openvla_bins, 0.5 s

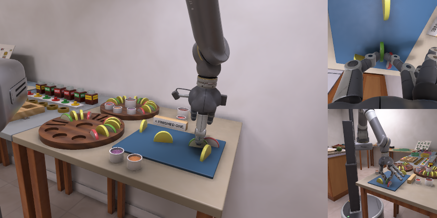R 120 91 688, -5 92 39, 21 -37 91, 7, tips 0 -17 175, 30 121 160, 0 13 178, -30 116 164. Base. Camera 333, 7 -95 -29

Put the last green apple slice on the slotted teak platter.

112 82 123 129 115 123 0 128 128 128 128 127 129 128 128 128 128 127 129 128 128 128
